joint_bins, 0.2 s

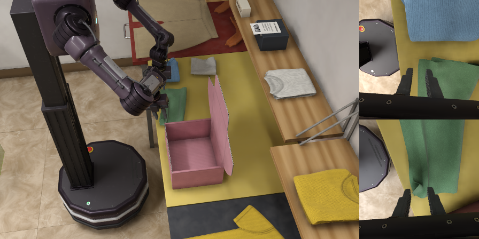R joints 49 37 -100 99 -50 -48 -120, 357 -123 43, 21 -4 -98, 96 -19 21, 31. L joints 37 25 -74 82 -69 -44 34, 375 75 37, 0 0 -100, 99 -13 0, 24. Torso joints 908. Base. Camera 287 -1337 1397, 8 66 -75, 99 -14 -1

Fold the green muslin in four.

127 129 111 137 156 102 120 65 128 128 128 127 129 128 127 55 128 128 128 128
